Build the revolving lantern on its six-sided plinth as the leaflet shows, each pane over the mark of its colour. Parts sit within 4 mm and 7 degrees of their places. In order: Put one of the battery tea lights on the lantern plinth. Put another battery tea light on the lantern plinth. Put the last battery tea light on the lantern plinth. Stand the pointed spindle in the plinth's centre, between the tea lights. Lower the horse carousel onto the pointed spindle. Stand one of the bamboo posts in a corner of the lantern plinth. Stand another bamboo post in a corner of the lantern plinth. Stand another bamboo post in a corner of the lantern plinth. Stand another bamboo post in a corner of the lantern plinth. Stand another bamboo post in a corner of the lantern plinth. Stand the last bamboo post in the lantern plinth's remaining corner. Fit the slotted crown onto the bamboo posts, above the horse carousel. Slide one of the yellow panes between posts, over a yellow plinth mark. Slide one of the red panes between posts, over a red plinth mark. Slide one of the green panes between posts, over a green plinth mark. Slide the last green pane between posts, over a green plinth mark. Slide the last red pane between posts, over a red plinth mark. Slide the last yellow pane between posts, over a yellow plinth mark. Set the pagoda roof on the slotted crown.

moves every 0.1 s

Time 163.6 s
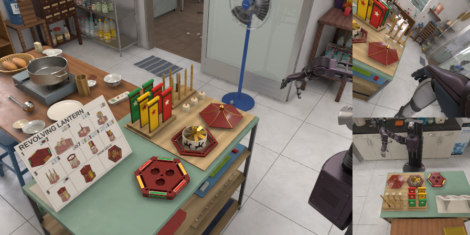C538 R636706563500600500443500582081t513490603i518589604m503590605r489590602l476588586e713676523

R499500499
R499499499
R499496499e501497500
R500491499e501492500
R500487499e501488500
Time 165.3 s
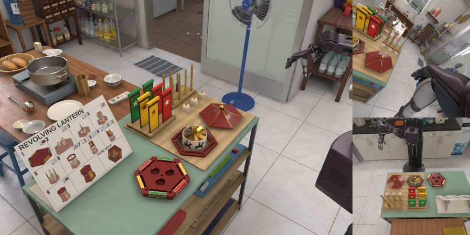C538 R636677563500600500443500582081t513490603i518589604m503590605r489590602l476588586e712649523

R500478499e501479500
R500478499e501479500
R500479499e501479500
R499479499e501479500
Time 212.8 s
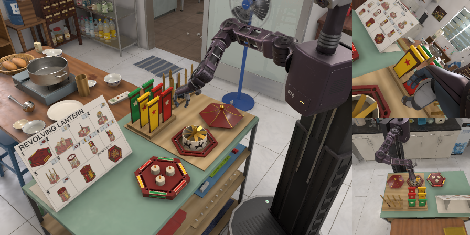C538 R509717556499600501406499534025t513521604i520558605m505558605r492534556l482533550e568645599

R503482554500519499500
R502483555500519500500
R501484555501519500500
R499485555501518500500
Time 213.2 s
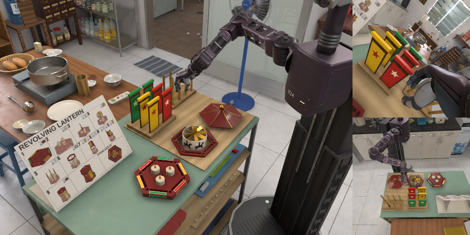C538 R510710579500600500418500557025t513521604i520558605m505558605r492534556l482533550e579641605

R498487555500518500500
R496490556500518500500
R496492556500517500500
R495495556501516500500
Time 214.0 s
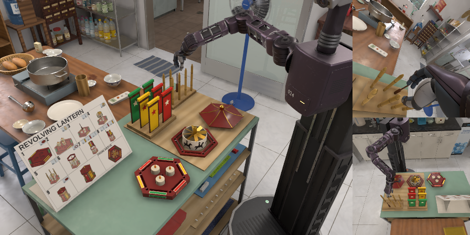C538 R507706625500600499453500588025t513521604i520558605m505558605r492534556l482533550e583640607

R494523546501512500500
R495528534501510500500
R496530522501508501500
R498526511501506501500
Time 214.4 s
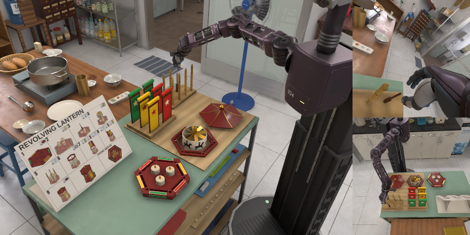C538 R505716640500600500466500594025t513521604i520558605m505558605r492534556l482533550e573644602

R500520504501504500500
R501510500
hold
hold
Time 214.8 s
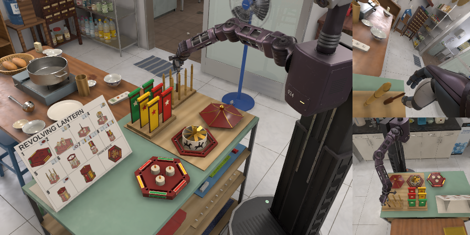C538 R504722641500600500469500595025t513521604i520558605m505558605r492534556l482533550e570646600

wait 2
R500499498
R500499497
R500499496
R500500497
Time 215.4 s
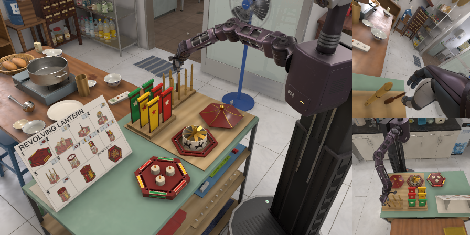C538 R504722641500600500469500595025t513521604i520558605m505558605r492534556l482533550e570646600

hold
hold
hold
R501502499t500505500i500495500m500496500
R501506498
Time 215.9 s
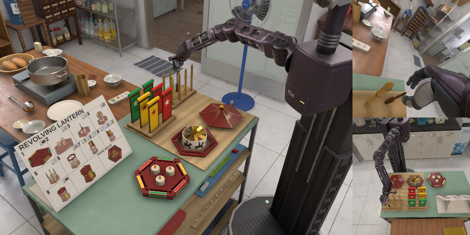C538 R504723641500600500469500595020t513523604i520556605m505556605r492534556l482533550e570647600

R501510498i500495500m500496500
R501512499t500504500i500495500m500496500
R501511499499500501500t500504500i500495500m500496500
R501508498t500504500i500495500m500496500
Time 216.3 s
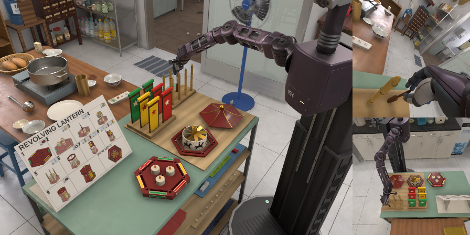C538 R504727641499600499469500595010t513528604i520549605m505551605r492534556l482533550e568649599

R501504499500500500500t500504500i500495500m500495500
Rt500504500i500495500m500495500
Rt500504500i500494500m500495500
R501499498t500504500m500495500
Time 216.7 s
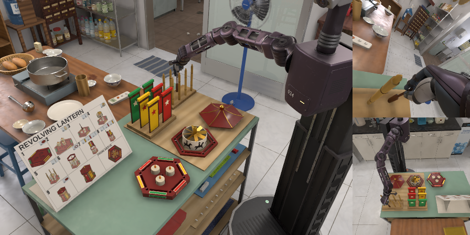C538 R504728641500600500469500595000t513532605i520544606m505546605r492534556l482533550e567649598

Rt499505500m500495500
Rt500502499m500500499r500500499
Rl501500499
Rr500500498
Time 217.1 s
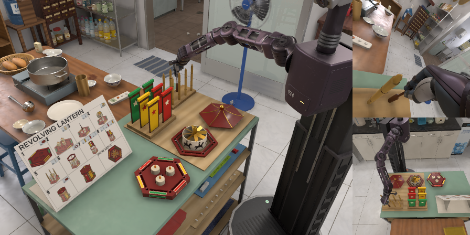C538 R504728640500600500469500595000t513533604i520542606m506546605r492534555l482533550e567649598

Rt500503499i499497499m500498500l500500498
hold
hold
Ri500499499
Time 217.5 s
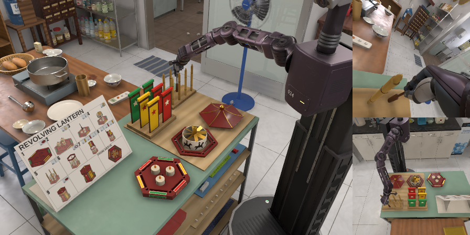C538 R504728640500600500469500595000t513533604i520541605m506545606r492534554l482533548e567649598

Ri500499500
R501496499
R501492499
R500487498
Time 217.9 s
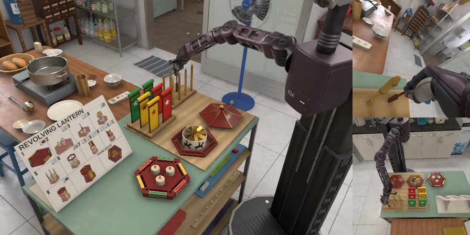C538 R504727640500600500469500595000t513534604i520541605m506545606r492534554l482533548e568649599

R500483498
R501475498500499500500
R501464498500495500500
R502454496500492500500
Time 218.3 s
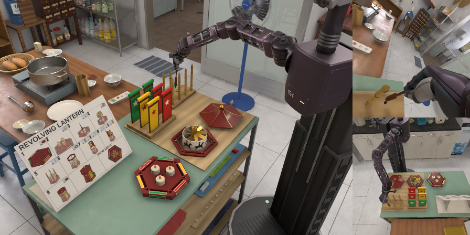C538 R504715640500600500465500594000t513534604i520541605m506545606r492534554l482533548e572644602

R502446494500489500500
R501443490500487500500
R501443485500485500500
R501446478500484500500
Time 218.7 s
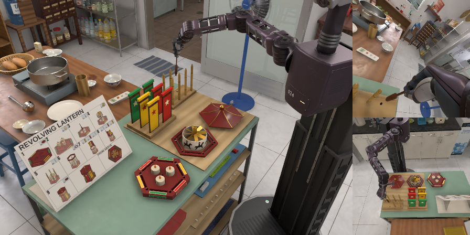C538 R504693636500600500449500586000t513534604i520541605m506545606r492534554l482533548e583638607

R501449470500483500500
R500456461500483500500e513498504
R500465453500482500500e510501503
R499476447499481500500
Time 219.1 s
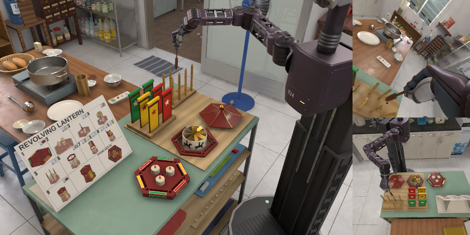C538 R505676620499600500430499571000t513534604i520541605m506545606r492534554l482533548e589637608

R500487443499480500500
R499497440499480499500
R499504440500480499500
R498509441500480500500
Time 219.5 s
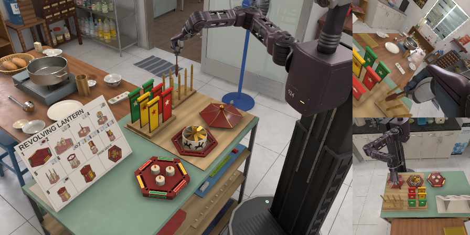C538 R504675597500600501413499549000t513534604i520541605m506545606r492534554l482533548e589637608

R498512443499480500500
R497514444499479500500
R496515445499479500500
R495516446500480500500
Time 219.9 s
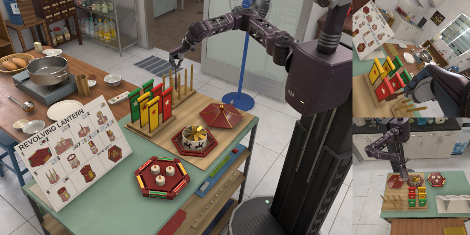C538 R503681575499600500403499522000t513534604i520541605m506545606r492534554l482533548e585637607

R495516446500480499500
R494517446500480499500
R493517446499480500500
R491517447499480501500
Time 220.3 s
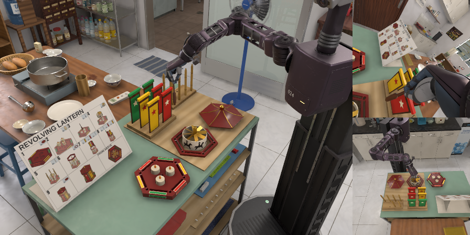C538 R500688554500600500400500495000t513534604i520541605m506545606r492534554l482533548e574640603

R490518446500479500500
R490517446500480500500
R490517444500480500500
R490516445500481500500e469509475
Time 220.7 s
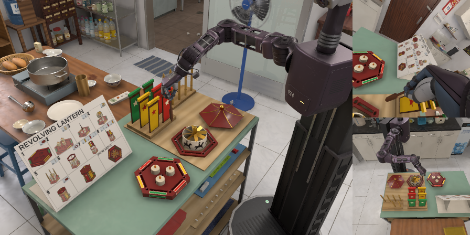C538 R496695533500600500406500467000t513534604i520541605m506545606r492534554l482533548e561645595

R490516444500481500500e469508472
R490515444499481501500
R491516444499482501500
R491516444500483500500
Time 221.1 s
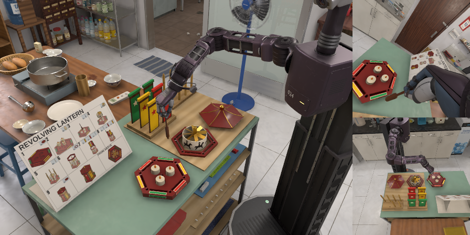C538 R492702510500600500417500444000t513534604i520541605m506545606r492534554l482533548e549649582

R491517444500483500500
R491520446500484501500
R492524449500486501500
R494527456500488501500
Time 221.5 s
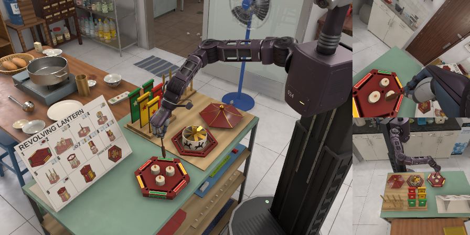C538 R488710489500600501431500427000t513534604i520541605m506545606r492534554l482533548e539655564

R496528465499490500500
R498526478499492500500e495511476
R499521489500495501500
R500514496500497501500
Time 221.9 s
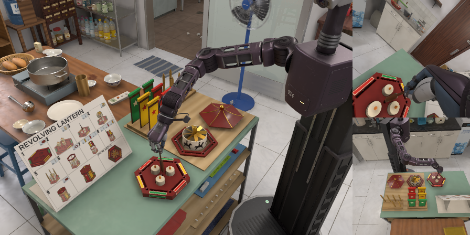C538 R486720481500600500439500421000t513534604i520541605m506545606r492534554l482533548e537659553

hold
hold
R502499500
hold
Rl501500500
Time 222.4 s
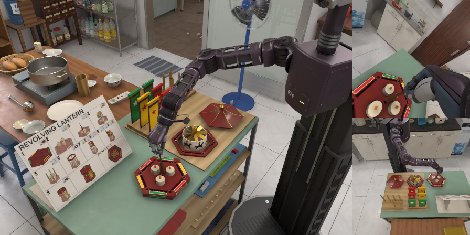C538 R486721481500600500439500420000t513534604i520541605m506545606r492534554l482533548e537660553

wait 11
R502499500
hold
hold
hold
R502501500501500501500
